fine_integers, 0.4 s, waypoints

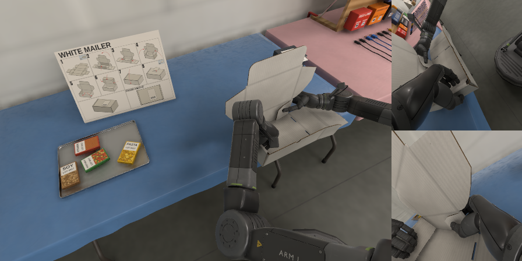R 593 -59 817, -9 97 -24, 99 12 12, 3, tips 15 33 123, 21 53 125, 4 50 125, -12 49 119, -28 88 110. L 465 126 811, -1 14 -99, -7 99 14, 31, tips 15 -25 123, 20 -70 125, 4 -71 125, -13 -72 121, -28 -68 109. Base. Camera 141 470 1454, 60 -20 -77, -39 -92 -6
59299,-5896,81702,-12332,-15255,-11071,335,1490,3308,12331,2143,5302,12507,428,4985,12484,-1160,4854,11922,-2778,8752,10975,46455,12608,81061,1057,-31303,-2186,3055,1491,-2493,12328,2027,-7020,12501,372,-7078,12480,-1258,-7161,12148,-2785,-6777,10910,0,0,0

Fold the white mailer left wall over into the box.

59290,-5878,81360,-12415,-15239,-10967,0,665,5895,11142,1972,4104,12055,569,3482,11578,-1151,4750,11870,-2799,8870,10972,46507,12846,81058,1056,-31296,-2182,634,1789,-5211,11443,2036,-5549,12103,469,-6354,12279,-1259,-6674,12157,-2791,-6759,10911,25,-21,-1
